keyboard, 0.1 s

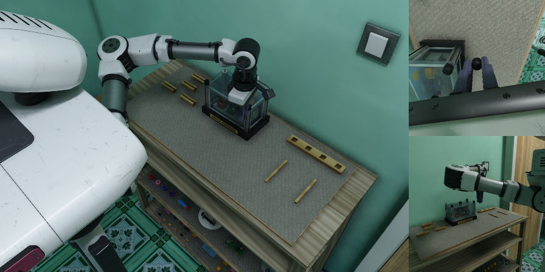R 88 780 767, 0 100 0, -49 0 -87, 17. Base. Camera 946, -3 75 66, 100 4 0

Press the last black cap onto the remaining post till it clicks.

> a4 r11 w22 x16
